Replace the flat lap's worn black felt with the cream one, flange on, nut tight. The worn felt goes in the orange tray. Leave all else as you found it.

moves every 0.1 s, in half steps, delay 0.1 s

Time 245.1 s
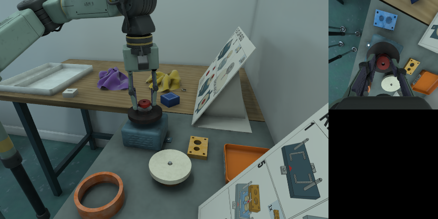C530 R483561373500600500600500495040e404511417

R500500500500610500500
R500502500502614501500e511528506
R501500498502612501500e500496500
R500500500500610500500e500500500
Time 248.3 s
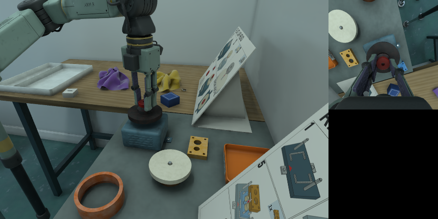C530 R483561373500600500407500537032e404507416

R502500501500386500500e498490496
R502500501500388500500e500500500
R502500501500388500500e500500500
R502500501500388500500e503508502
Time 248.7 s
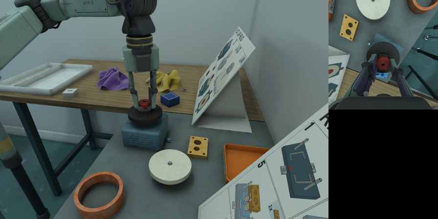C530 R483561373500600500410500457032e403506416

R502500501500388500500
R500500503500390500500e501498498
R500500503500388500500
R500500503500388500500e502504501
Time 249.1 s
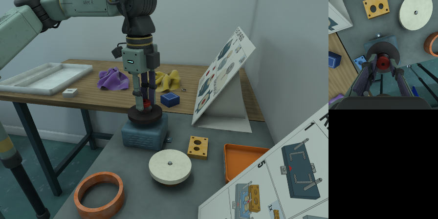C530 R483561373500600500471500404032e403505416

R500500503500388500500
R500500503500388500500e503508502
R500500503500388500500
R500498503500390500500e500508503
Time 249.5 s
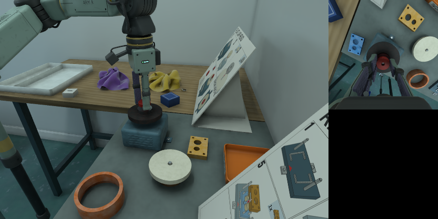C530 R483561373500600500550500414032e403506416

R500498503500388500500
R499498502500390500500e500508503
R499498502500388500500
R499500502500388500500e500508503
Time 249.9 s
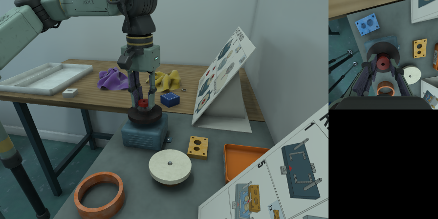C530 R483561373500600500598500479032e403506416

R499498502500388500500
R500498500500398500500
R500496500500434500500
R500494500500476500500
